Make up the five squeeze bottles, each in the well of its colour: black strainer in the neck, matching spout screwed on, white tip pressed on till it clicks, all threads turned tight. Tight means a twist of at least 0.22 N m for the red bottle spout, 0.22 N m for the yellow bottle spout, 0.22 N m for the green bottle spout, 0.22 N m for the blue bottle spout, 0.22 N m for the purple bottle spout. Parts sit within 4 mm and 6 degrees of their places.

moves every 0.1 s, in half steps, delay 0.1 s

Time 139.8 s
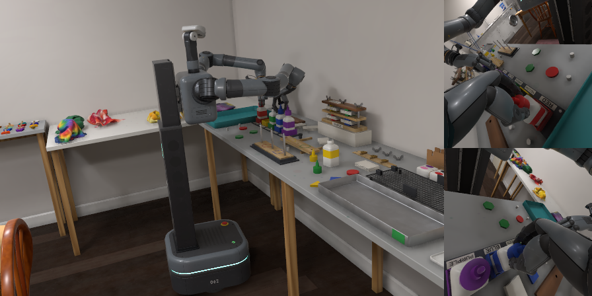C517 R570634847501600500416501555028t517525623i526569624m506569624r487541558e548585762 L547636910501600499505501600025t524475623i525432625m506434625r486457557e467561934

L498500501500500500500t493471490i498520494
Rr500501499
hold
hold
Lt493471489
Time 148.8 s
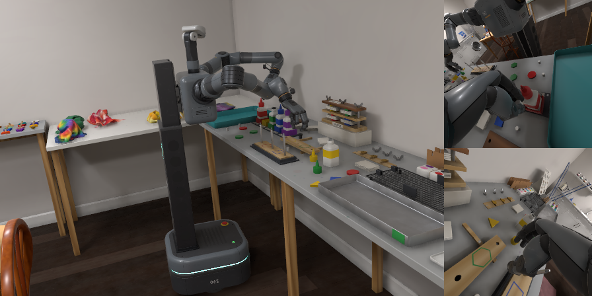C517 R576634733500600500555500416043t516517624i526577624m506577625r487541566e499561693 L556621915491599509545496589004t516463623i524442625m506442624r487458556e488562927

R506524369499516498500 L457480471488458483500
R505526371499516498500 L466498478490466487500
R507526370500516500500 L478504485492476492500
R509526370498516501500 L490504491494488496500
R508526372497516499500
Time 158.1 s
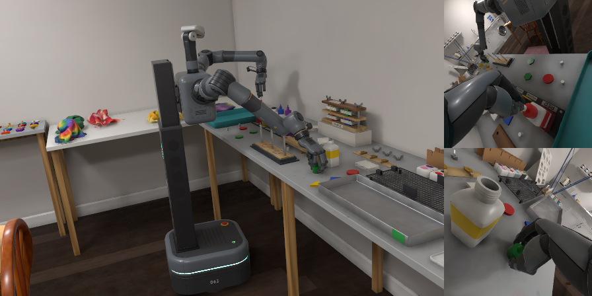C517 R582661675501600500557499418028t516524623i526569624m506568625r486543556e492564690 L546622909502600501519499598000t516458623i524449625m506451622r487458558e468559934

R510452524 L509486500497496503500
R510422539t502516496 L522478499498490501500r500500499
R510404554500498500500 L533482496500482500500t502488496i500506498m500502499r500501500
R513400564500496500500 L541500495500478500500t501499499i500498500m500495501r500501504
R517414569500494500500 L549534498500474500500t501510501i501489501m500487502r500500506
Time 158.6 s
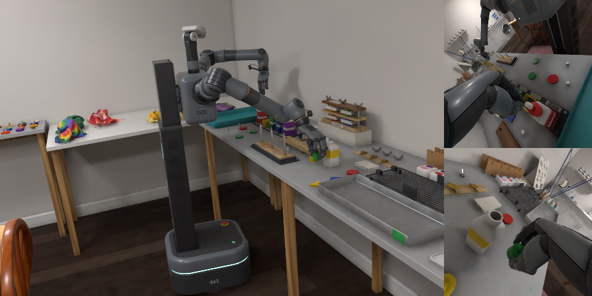C517 R584645683501600500557499418028t517524623i526569624m506568625r486543556e487561690 L550619909500600500512500599000t516457623i524448624m506451623r486457557e470559933

R518438571500494500500 L558570499500472500500t500515501i501485501m500485502r500500507e538514492
R516460578501492502500 L565596498500468500500i501489500r500501505e548524490
R518476597501488502500 L569608494499466498500r500501504e552536488
R516484613500482500500 L565606494501466497500t500503500m500498500r500501503e551538487
R516484622500478500500 L557590495501472497500
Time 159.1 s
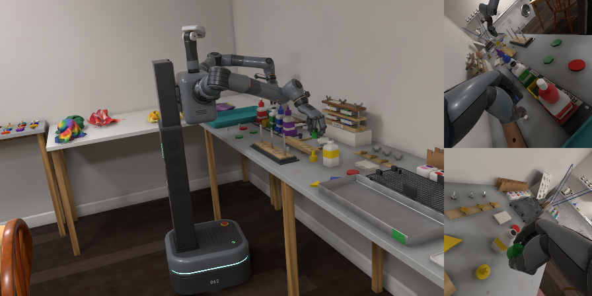C517 R589630707501600500564499423028t517524623i526569624m506568625r486543556e491560691 L567641908499600500482500598020t516472624i525435625m506435625r487459566e484567930

R512484623500474500500 L543566499501478497500
R510482624500468500500e547494517 L528544499501486497500
R507482621500464500500 L514524498501492497500
R505480622500460500500
R500484620501458502500 L500502500
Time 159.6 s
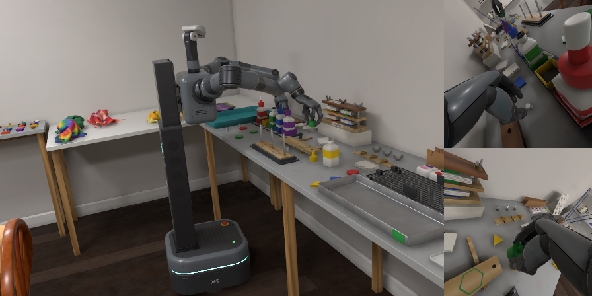C517 R592625737501600499581498441028t517524623i526569624m506568625r486543556e501560694 L576653907500600500468500595021t517472623i525435625m506434625r487459567e490572928

R499482618503454501500 L498500501500500500500
R496482615502450499500
R493484614500448500500
R492484612500444500500
R489484611502442499500e533490527
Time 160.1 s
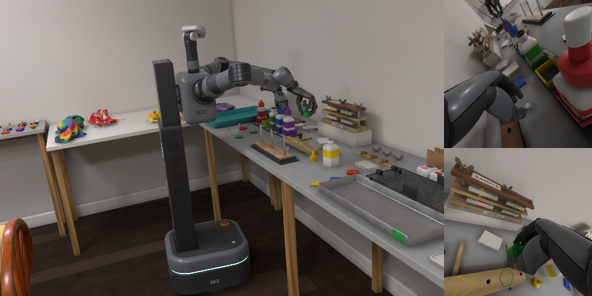C517 R590621768501600499598499481028t517524623i526569624m506568625r486543556e512559700 L576654907500600501467500594021t517472623i525435625m506434625r487459567e490572928

R488484608502440499500e532486528
R484482605500436500500
R484484603501434502500
R483486601501434502500
R480484600502430499500
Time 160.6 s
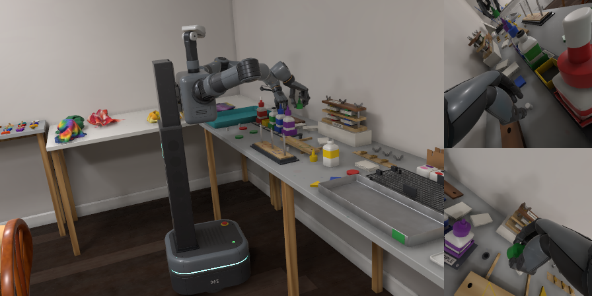C517 R587617797501600499593500538028t517524623i526569624m506568625r486543556e522557708 L576654907500600501467500595021t517472623i525435625m506434625r487459567e490572928

R477484597502428499500
R476486595501428502500e538488551
R478488595501428502500
R477494593500426500500
R474502592502422499500
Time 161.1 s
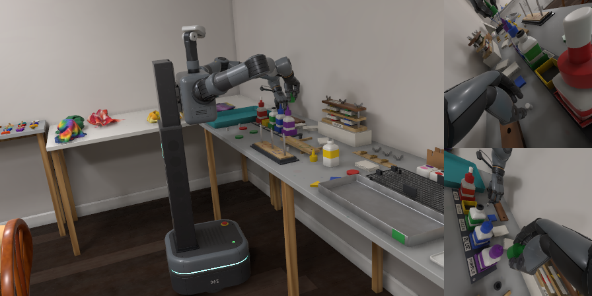C517 R580613826501600499544501590028t517524623i526569624m506568625r486543556e535556725 L576654907500600501467500595021t517472623i525435625m506434625r487459567e490572928

R471506589502420499500
R470508587500420500500
R471512584500422500500
R470516581500424500500e531538606 L500500500
R470522576500424500500
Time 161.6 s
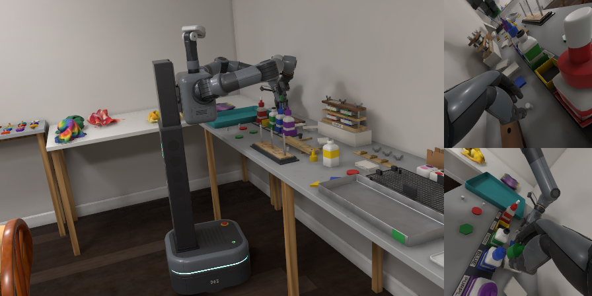C517 R573614848501600499480501598028t517524623i526569624m506568625r486543556e545565744 L576654907500600501467499595021t517472623i525435625m506434625r487459567e490572928

R471528574501426497500
R472536567502432499500
R476532556500442500500
R483524542499458498500
R490514526499472498500e484502559
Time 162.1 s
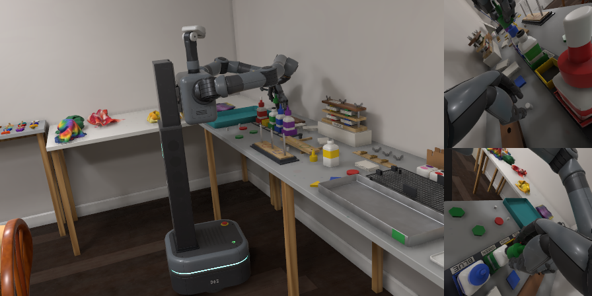C517 R565623867500600500422500563028t517524623i526569624m506568625r486543556e545576779 L576654907500600501467500594021t517472623i525435625m506434625r487459567e490572928

R494506511500484500500
R497502503
hold
hold
hold
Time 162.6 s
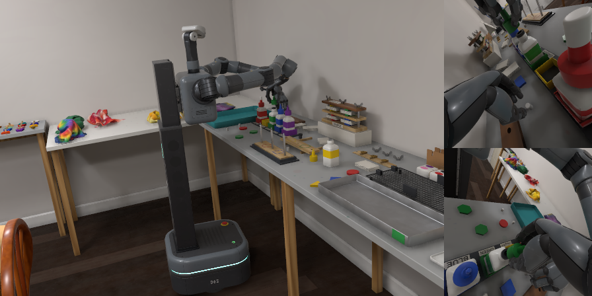C517 R564624870501600500416501554028t517524623i526569624m506568625r486543556e544576783 L576654907500600500467500595021t517472623i525435625m506434625r487459567e490572928

hold
hold
R499498498
hold
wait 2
R494508492t500514497i500495499m500492497 L497510497
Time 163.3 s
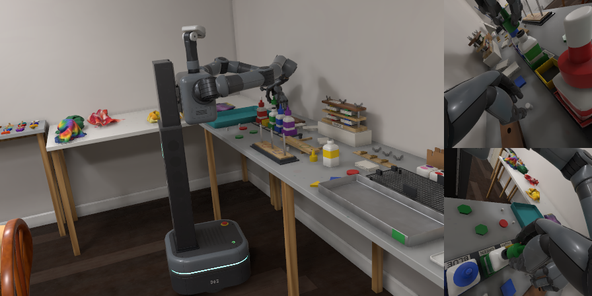C517 R564624870501600500416501555028t517524623i526569624m506568625r486543556e544576783 L576654907500600500467500595021t517472623i525435625m506434625r487459567e490572928

R492518486t500513497 L493522494
R493524488t500512497 L493534494
R497522497t501511498i500496500m500493498 L496540495t500497500i500503500m500503500
R500516500 L497534499t500495500i499505500m500506500
R500510500 L498522501i499505500
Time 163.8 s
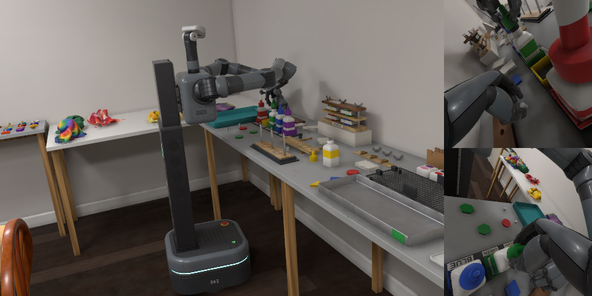C517 R562628868501600500416501555028t516524623i526569624m506568625r486543556e545578780 L575660906500600500467500595020t517472623i525435625m506435625r487459567e490575928

Rt501511498i500496499 Lt500495500i499506500m500506500e504500498
Lt500496500i499506500m500506500
Lt500496500i499506500m500506500
L500502500t501500500i500503500m500501500
Lt501495498i500502498m500502498r500500499
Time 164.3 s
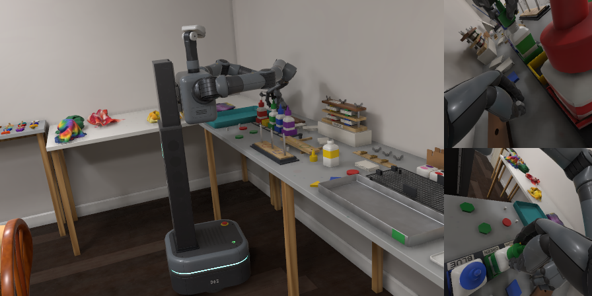C517 R562630868501600500416501555028t516524624i526569625m506568625r486543556e545578780 L574663906500600500467500595007t517467624i524443625m506443626r487459567e491576928

Lt501491497i500503498m500503497r500500497
R500500500 Lt501488496i500504498m500504497
Lm500504498r500500497
Rt501510498 Lt500491497i500505498r500500497
Lr500500497
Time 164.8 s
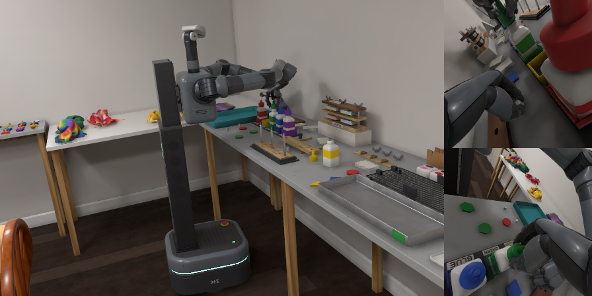C517 R562630868501600500416501555028t516524624i526569625m506568625r486543556e545578780 L574663906500600500467500595005t517464623i524443625m506444624r487459564e491576928

Lr500500497
hold
Lr500500497
hold
Rt501512497i500495499m500493497
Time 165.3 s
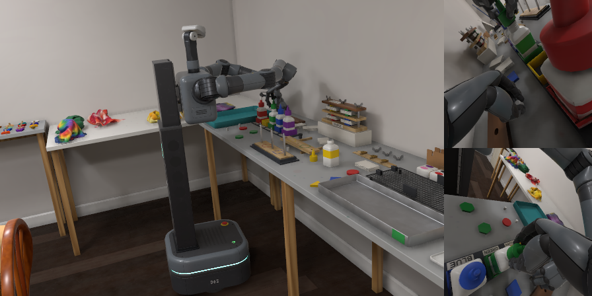C517 R562630868501600500416501555028t517524624i526569625m506568625r486543556e545578780 L574663906500600500467500595005t517464623i524443624m506444624r487459559e491576928

R500504500t501515497i500494499m500491497 Lr500499498
R500510500501498497500t501516496
R500510500
R500508500500508500500i500494498 Lr500499499
R500504500500550500500
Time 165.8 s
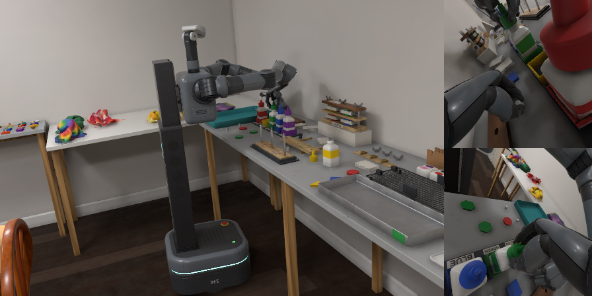C517 R562631868502600500416501554028t517524623i526569625m506568625r486543556e545579780 L575663906500600500467500595005t517464623i524443624m506444624r487458557e491576928

R501502497500592500500e517472403
R498500496502602499500e509446405
R497500497502594499500e495420434
R497502499503586501500
R500500500502578499500
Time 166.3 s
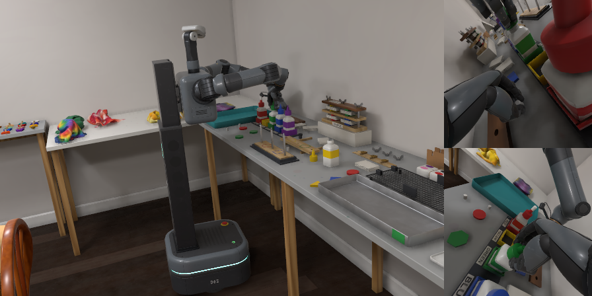C517 R562632868502600499478501597028t516524623i526569624m506568625r486543556e547569763 L575663906500600501467500595005t517464623i524443624m506444624r486458557e491576928

R497500499502570499500
R497500499503564501500e486452502
R497500499501568502500e497490499
R498500501500574500500
R498500501502578499500
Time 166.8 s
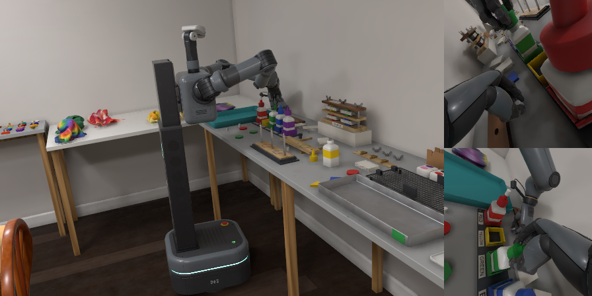C517 R562632868501600499548500588028t516524623i526569624m506568625r486543556e544555761 L575663906500600500467500595005t517464623i524443624m506444624r486458557e491576928

R498500501502590499500e499502538
R499500503500608500500
R500500504500618500500e487498591
R502500504500620500500
R501500502500620500500e473510603
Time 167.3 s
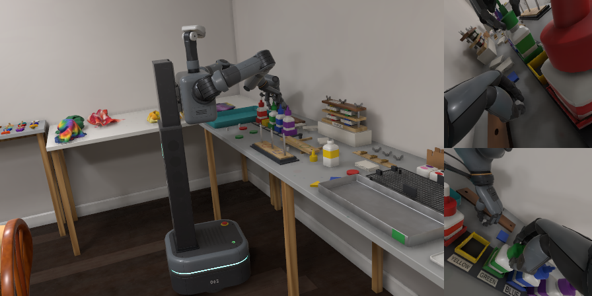C517 R562632868501600500598499522028t516524623i526569624m506568625r486543556e543556773 L575663906500600500467500595005t517464623i524443624m506444624r486458557e491576928

R498500501500620500500t502514497
R498498501499590498500t501507499i500497500m500496499
R496498502498542501500t500499500i500501500m500500501
R498498501498480501500m500501500e502490490 Lt499491498
R499500498500424500500t500499500i500502500m500502500
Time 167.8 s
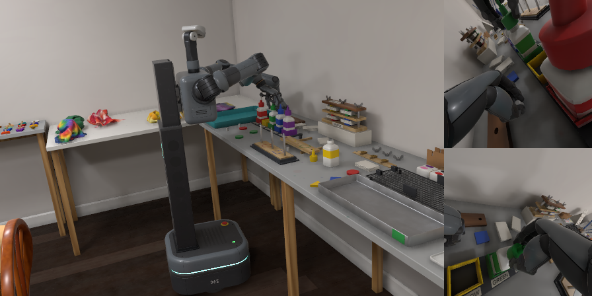C517 R562632869501600500588499453030t516523624i526570624m506569625r486543556e537560793 L574663907500600500467500595005t517464623i524443624m506444624r486458557e491576928

R498502494500392500500t500499500i500502500m500502499e528474409
R496502495498382501500t500497500i500503500m500504500
R497500497498380501500t500494500i501506500m500507500r500499504e522492399
R497502499499378503500t501495500m500506500r500497506
R498502496501390502500i500503500r500498507e509502420
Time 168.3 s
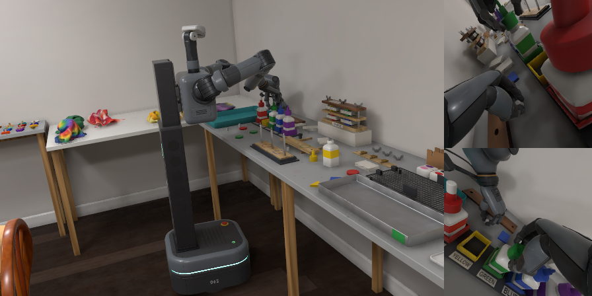C517 R562632869502600499588499548040t516519624i526575624m506575625r487542558e543555772 L575663906500600500467500595005t516465623i524443624m506443624r486458557e491576928

R500500496503408501500r500499506e498488451
R501498497500418500500r500500504
R503496501500426500500r500500503
R503498501500432500500
R504500500500436500500e515546489
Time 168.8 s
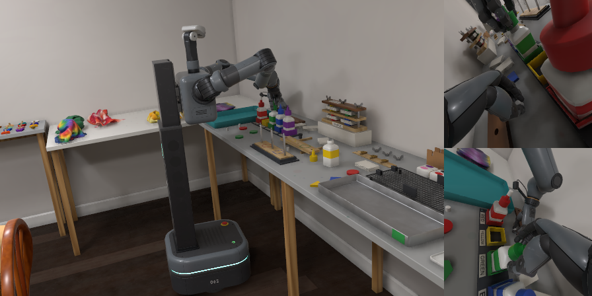C517 R562632868502600499521500598044t517517624i526577624m506577625r487540566e543554761 L574663906500600500467500595005t516465623i524443624m506443624r486458557e491576928

R502500499500436500500e525586487
R501500497498428501500e525618498
R502498499498416501500e516632521
R502500499500408500500 Lt501491497
R502502499500396500500
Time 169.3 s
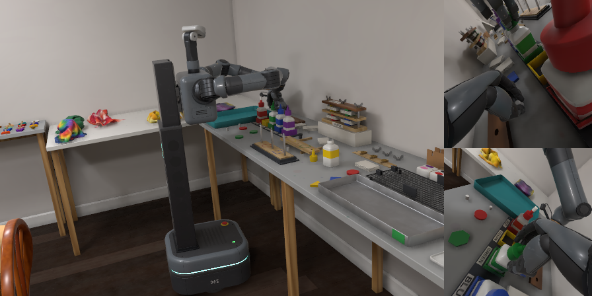C517 R562632868501600500452501588044t517517624i526577624m506577625r487540566e548581764 L575663906500600501467500595005t516465623i524443624m506443624r486458557e491576928

R501500502497396499500t500504500i500497500m500496500
R499500503497432499500t500505500i500496500m500495500
Rt500505500i500496500m500495500
R501498497499496498500t500505500i500496500m500495500
R500500496499512498500t500504500i500496500m500495500
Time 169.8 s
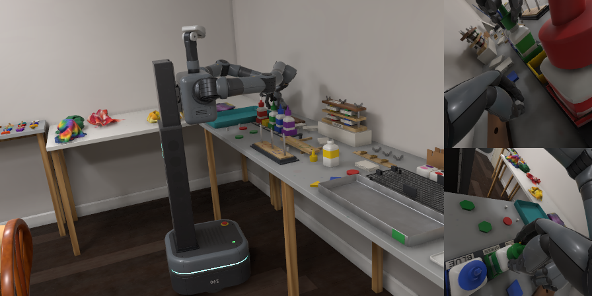C517 R562632868501600500416501554034t517522624i526572624m506572625r487540566e545584779 L574663907500600500467500595005t516464623i524443624m506443624r486458557e491576928

R502500499499554498500t500504500i500496500m500495500
R500500500500594500500t500499500i500496501m500499500e517486399
R497500499502604499500t500503499i500499500m500498499e511450404
R493500499502600499500t501510498i500497499m500495498r500500498e498396429
R496500500502592499500t502517496i500496498m500492497r500500497e487376464
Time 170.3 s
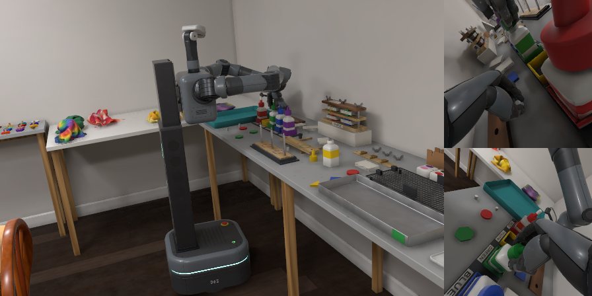C517 R562632868502600499465502594031t516522624i526569625m506570625r487540566e548579764 L575663906500600500467500595005t516464623i524443624m506443624r486458557e491576928

R498500501503580501500t502517496i500495498
R498500501503570501500i500494499m500490497r500500497
R497500499503568501500r500500497
R497498499502574499500e497490503
R498498501502580499500r500500497
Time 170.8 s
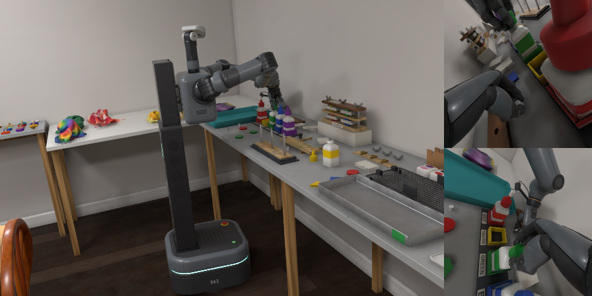C517 R562632868501600499541500591027t517525623i525568624m506570625r487540561e545557760 L575663906500600500467500595005t516464623i524443624m506443624r486458557e491576928

R499500503502588499500
R500500504502602499500e497500558
R500500504502614499500r500501498 Lt502490497i500504499m500504499
R502500504502620499500e482498599
R502500504500620500500
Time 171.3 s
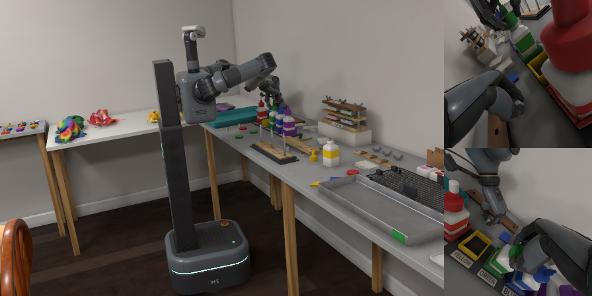C517 R562633868501600501595499530027t517525623i525568624m506570625r487541559e544558770 L575663906500600500467500595005t517464623i524443624m506443625r486458557e491576928

R501498502500620500500r500501498
R498498501498606501500t501510498i500497499m500493498r500501499e468520592
R498498501498562501500t500502500i500499500m500498500r500500501
R498498501497506499500t500499500i500501500m500501500r500499501
R499500498500444500500t500499500i500502500m500501500
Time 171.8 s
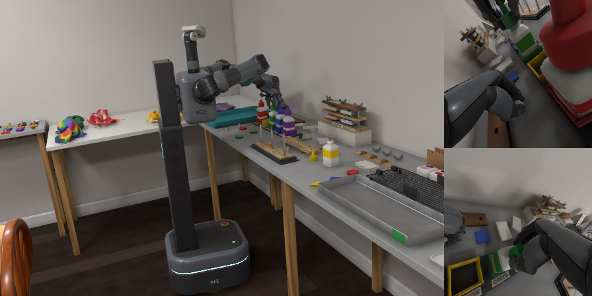C517 R562632869501600500588499452029t516524623i525568624m506570625r487542558e538562793 L574663907500600500467500595005t517464623i524442625m506443625r486458557e491576928

R498500496500402500500t500498500i500502500m500502500
R498502494498384501500t500498500i500503500m500502500e529480400
R496500495498380501500t500494500i501506500m500506499r500500502
R497500497499378503500m500505499r500499505e517496399
R497502497501384502500t500496500r500499506 Lt500491497i500506498
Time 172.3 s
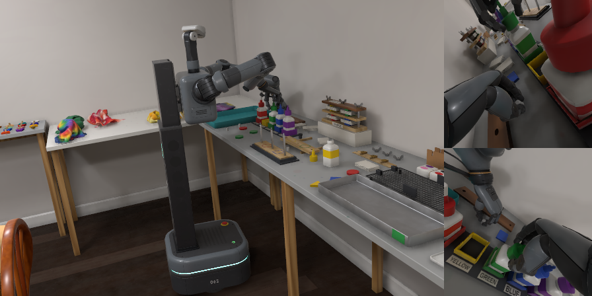C517 R562632869502600499592499540038t517520624i526573624m506575625r487541559e543558774 L575663906500600500467500595005t517464623i524442625m506443625r486458557e491576928

R499500498503396501500i500502500m500501500r500499506e502492438
R501500497501408502500r500500504
R502496499500418500500e494478485
R502498499500428500500
R504498500502434499500r500500501e507522495
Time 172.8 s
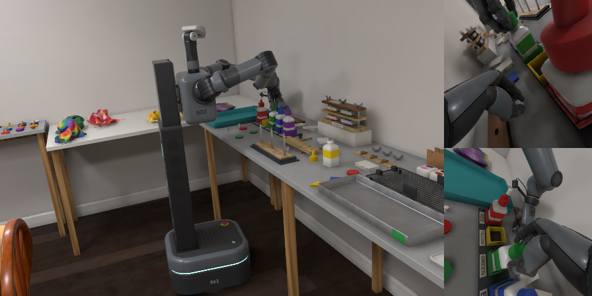C517 R562633868502600499528500596043t517517624i526576624m506577625r487540566e544556760 L575663906500600500467500595004t517464623i524443625m506443625r486458557e491576928

R502500499500436500500e519572489
R502500499500428500500e524616494
R502500499498416501500e518634521
R504500498498408501500e504610549
R504500498498398501500
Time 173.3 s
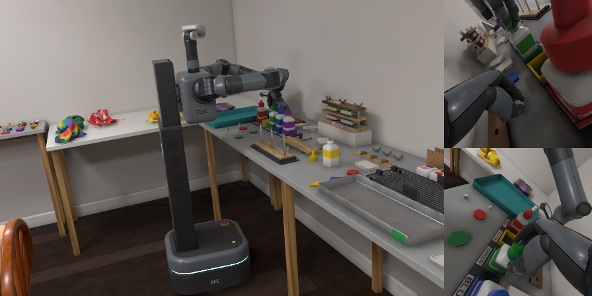C517 R562632868501600500461501592044t517517624i526576624m506577625r487540567e548576761 L575663906500600501467500595004t517464623i524443625m506443625r486458557e491576928

R501500502499394498500t500503500i500498500m500497500
R499496503499428498500t500505500i500496500m500495500
R498498501i500496500m500495500
Rt500504500i500496500m500495500
R501500497t500504500i500496500m500495500
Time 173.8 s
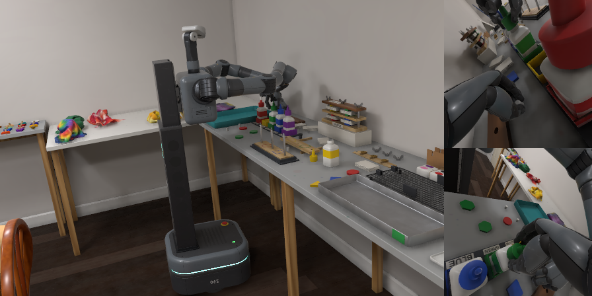C517 R562632868501600500416501554035t517521624i526573624m506572625r487540567e545585779 L574663907500600500467500594004t517464623i524443625m506443625r486458557e491576928

R500502500500500500500t500504500i500496500m500495500
Rt500501500i500496500m500499500
Rt500499500i500496500
Rt500504499i500499500m500497499
Rt501510498i500498499m500494498r500500498
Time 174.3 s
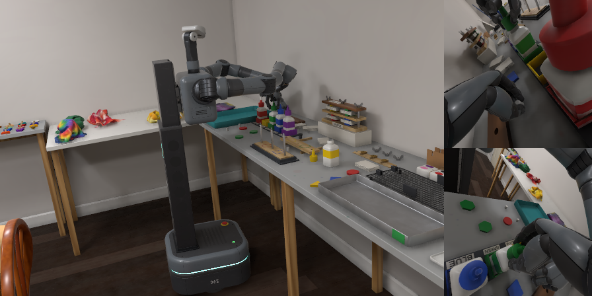C517 R562632868501600500416501554031t517522624i525569625m506570625r487540567e545585779 L574663906500600500467500595004t517464623i524443625m506443625r486458557e491576928

Rt501511498r500500497
R502500499t501511498i500496499
Rt501511498m500494498r500500497
Ri500495499r500500497
hold
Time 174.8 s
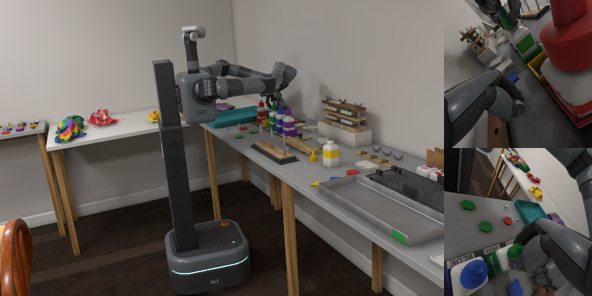C517 R563632868501600500416501554028t517524623i526569624m506569625r487540563e545585779 L574663906500600500467500595004t517464623i524443625m506443625r486458557e491576928

Rr500500497 Lm500505497
R500502500
R500502500500526500500
R500502500499572498500r500501498e516492417
R501500497500602500500t501512497r500501498
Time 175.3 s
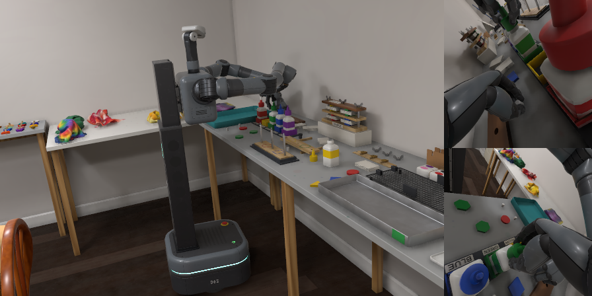C517 R563633868502600499425502566028t517524623i526569624m506569624r487540560e546585777 L574663907500600500467500595004t517464623i524443624m506443624r486458557e491576928

R497500497503604501500t501513497i500494499m500493498e509442411
R496502500502596499500t501515497m500492498r500501498e496390441
R498502501502586499500e488384472
R498502501502576499500r500501499
R497502499503570501500i499493498r500501500e485438500
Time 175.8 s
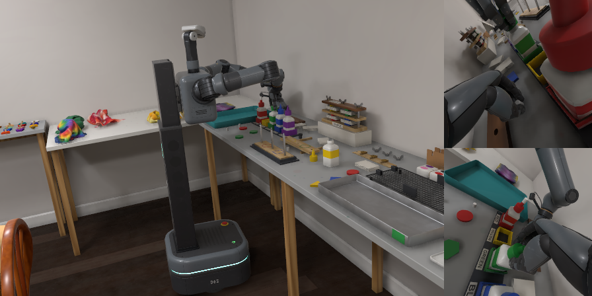C517 R562633868502600499509501600028t516525623i526569624m506569625r487542557e546563759 L574663907500600500467500595004t517464623i524443624m506443624r486458557e491576928

R499502498503574501500
R499502498502580499500
R498502501502582499500
R499502503500594500500e500504546
R500502504500608500500t503514496
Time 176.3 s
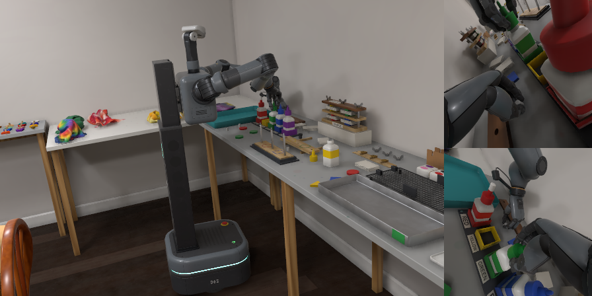C517 R562633868501600500567499574028t515525623i525569624m506569625r486543557e545559761 L574663906500600500467500595004t517464623i524443624m506443624r486458557e491576928

R502502504500618500500e488500592
R502502504500620500500
R501502502499620498500e473514608
R501500502499620498500t503513497i500494499
R498500501499586498500t501506499i500498500m500497499
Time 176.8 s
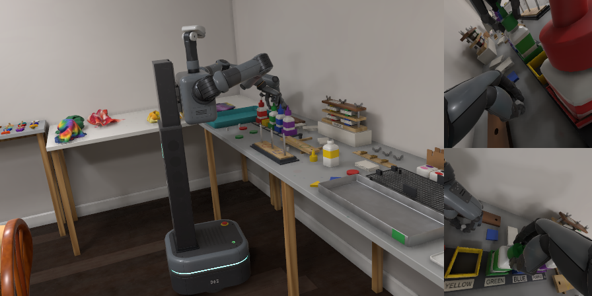C517 R563633869502600501597499476028t516524623i525568624m506569625r486543557e541560784 L574663906500600500467500595004t517464623i524443624m506443624r486458557e491576928

R497500499498536501500t500499500i500501500m500501500
R498500496498474501500
R498500496498420501500t500498500i500502500m500502500e521476438
R497500497498390501500t500498500i500502500m500502500
R497500497498380501500t500496500i500504500m500504500e525482397
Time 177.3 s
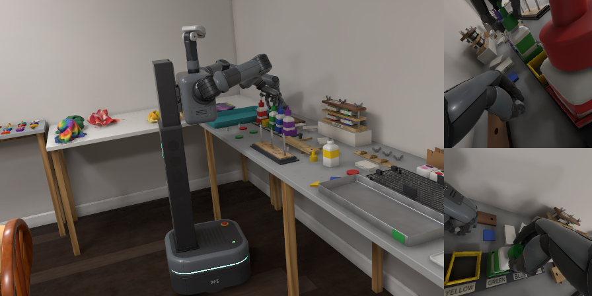C517 R563633869502600500599498487032t516522623i526570624m506571625r486543557e540561787 L574663906500600500467500595004t517464623i524443624m506443624r486458557e491576928

R497502497499380503500t500495500i500505500m500506500r500498504
R498502496499380503500r500498506e513498405
R498500496500390500500r500498507
R499498498503406501500i500501500r500500506e498484455
R502498499501416502500m500500499r500500504
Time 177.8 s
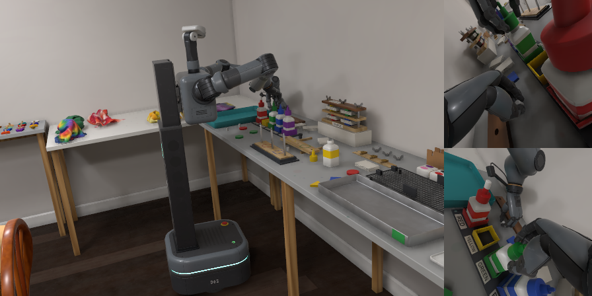C517 R562633868502600499554500584043t516517623i526576624m506577625r487540564e545558761 L575663906500600500467500595004t517464623i524443624m506443624r486458557e491576928

R504496500500424500500i500501500
R503500501500432500500
R503498501500436500500r500500501e513546494
R500500500500432500500e522590495
R502500499500422500500e520624506
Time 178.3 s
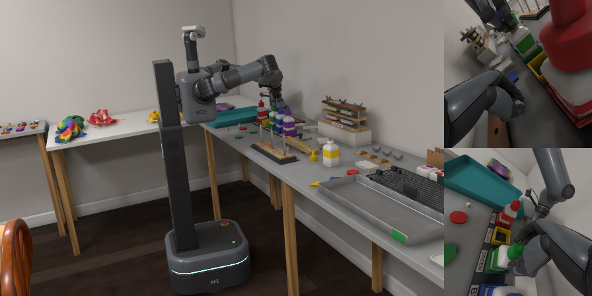C517 R562633868502600499499501600043t516517623i526576624m506577624r487541566e545560760 L574663906500600500467500595004t517464623i524443624m506443624r486458557e491576928

R502500499500412500500e510630533 Le500500500
R504500498498402501500
R504500498497392499500
R499498503497408499500t501505500i500496500m500496500
R496498502498452501500
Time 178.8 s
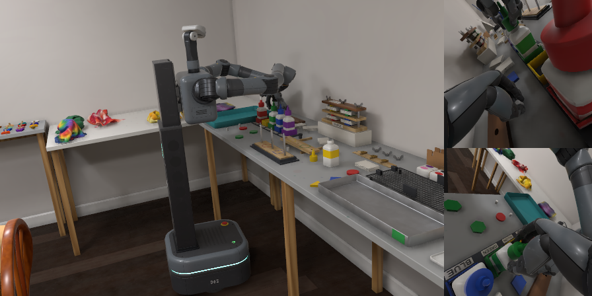C517 R563633868501600500419501559042t516517623i526576624m506576624r487541567e546585777 L575663906500600500467500595004t517464623i524443624m506443624r486458557e491576928

Ri500496500m500496500
R503500497499500498500t500504500i500496500m500496500
R502500499499528498500i500496500m500496500
R500502500499574498500t500503500i500496500m500496500
R499502498501602497500t500498500i500501500m500496500e518482390
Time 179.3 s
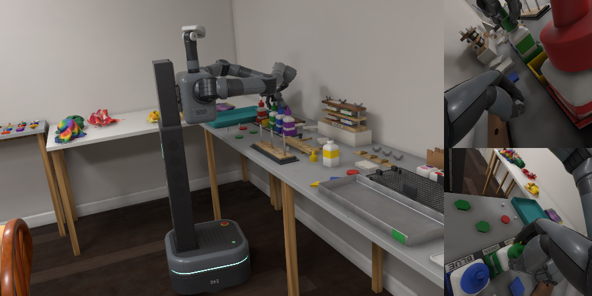C517 R563633868502600499432502573031t517522623i526570624m506570624r487541567e547585772 L574663907500600500467500595004t517464623i524443624m506443624r486458557e491576928

R497498497502604499500t501504500i500499500m500499500r500500499e509436409 Le502498499
R496498500503596501500t501510498i500496499m500497499r500500497e496388441 Lt500491497i500505499m500504499
R496498502502584499500t502516496i499492498m500496498e488388468
R496502502502574499500r500500497e484412489
R498500501503570501500t502514497i499490498m500494498r500500497
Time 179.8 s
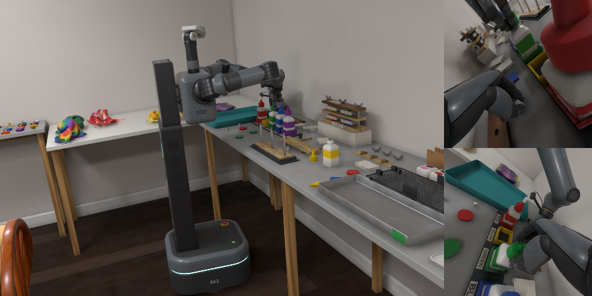C517 R562633868502600499502501600028t516525623i526571624m506569624r487541564e547567759 L574663906500600500467500595004t516464623i524443625m506443625r486458557e491576928

R497500499503572501500r500500497
R497500499502576499500r500500497e497488512
R499498503502580499500m500495499r500500497
R500500504502592499500
R500500504502608499500t503514497r500501497e495498568
